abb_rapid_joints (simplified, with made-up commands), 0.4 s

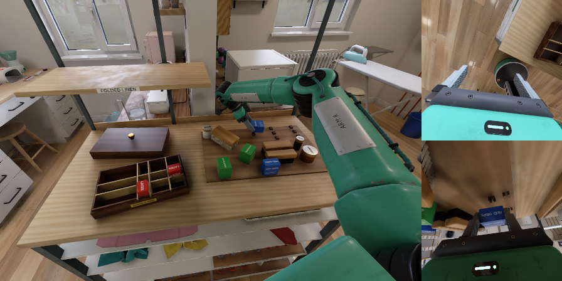R joints 101 31 -128 56 -90 99 -43, 699 -479 70, -30 -56 -77, 88 -47 0, 55. L joints 139 68 -123 103 109 -98 32, 513 439 268, 0 0 -100, 0 -100 0, 110. Torso joints 620. Base. Head -23 39. Camera 135 -32 542, 71 -30 -63, -38 -92 0
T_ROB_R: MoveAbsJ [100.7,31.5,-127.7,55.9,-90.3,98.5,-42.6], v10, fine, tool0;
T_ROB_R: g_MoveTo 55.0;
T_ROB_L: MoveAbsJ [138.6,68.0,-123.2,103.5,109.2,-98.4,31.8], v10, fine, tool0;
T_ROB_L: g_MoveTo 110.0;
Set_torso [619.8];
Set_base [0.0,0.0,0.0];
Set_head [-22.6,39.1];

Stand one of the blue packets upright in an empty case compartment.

T_ROB_R: MoveAbsJ [106.3,36.4,-126.9,66.1,-91.7,97.6,-38.3], v150, fine, tool0;
T_ROB_R: g_MoveTo 46.7;
T_ROB_L: MoveAbsJ [138.7,68.0,-123.2,103.6,109.2,-98.4,31.8], v10, fine, tool0;
